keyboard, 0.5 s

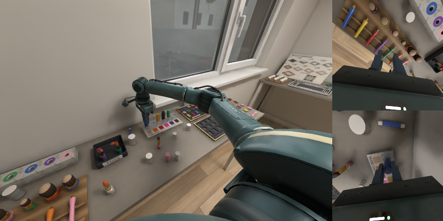R -113 400 473, 0 100 1, -58 -1 82, 20. L -447 312 46, 0 100 1, 44 -1 90, 30. Base. Camera 474, 0 57 82, 100 0 0

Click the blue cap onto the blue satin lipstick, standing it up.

R> r3 z15
